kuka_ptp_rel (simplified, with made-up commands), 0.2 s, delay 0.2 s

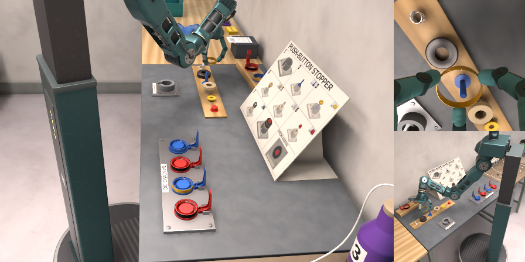R joints -20 31 93 41 -108 122, 488 221 903, 1 0 -100, 12 -99 0, 52, tips 0 -34 152, 30 17 152, -30 17 152. Torso joints 653. Base. Camera -290 -1005 1486, 43 72 -54, 87 -49 5

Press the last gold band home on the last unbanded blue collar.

GRIP(37.4)
